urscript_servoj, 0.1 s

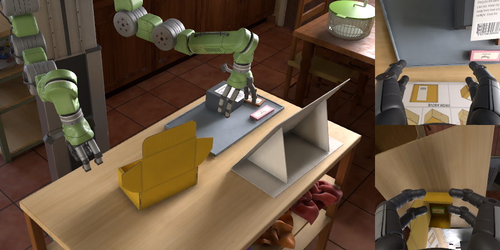R joints 8 10 58 51 72 -151 -120, 591 -227 191, 12 14 -98, -99 2 -12, 40, tips 19 -28 131, 18 28 131, -18 28 131, -18 -28 131. L joints 23 4 70 33 51 -136 -54, 529 387 132, 0 -1 -100, -14 99 -1, 126, tips 19 71 146, 18 -71 147, -18 -71 147, -18 71 147. Torso joints 745. Base. Camera 1579 -599 1068, -66 48 -59, 57 82 3
servoj([0.1338, 0.1788, 1.0188, 0.8987, 1.2584, -2.6309, -2.0996]) # right
rq_move(175) # right
set_thumb([0.019, -0.028, 0.131]) # right
set_index([0.018, 0.028, 0.131]) # right
set_middle([-0.018, 0.028, 0.131]) # right
set_ring([-0.018, -0.028, 0.131]) # right
servoj([0.4055, 0.0682, 1.2237, 0.5702, 0.8980, -2.3711, -0.9483]) # left
rq_move(0) # left
set_thumb([0.019, 0.071, 0.146]) # left
set_index([0.018, -0.071, 0.147]) # left
set_middle([-0.018, -0.071, 0.147]) # left
set_ring([-0.018, 0.071, 0.147]) # left
set_torso([0.745])
set_base([0.000, 0.000, 0.0000])

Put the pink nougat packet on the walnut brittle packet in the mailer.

servoj([0.1331, 0.1794, 1.0183, 0.8984, 1.2574, -2.6310, -2.0995]) # right
set_ring([-0.018, -0.028, 0.130]) # right
servoj([0.5246, 0.1564, 1.1431, 0.5540, 0.8753, -2.3507, -1.0675]) # left
set_base([0.000, 0.000, 0.0002])
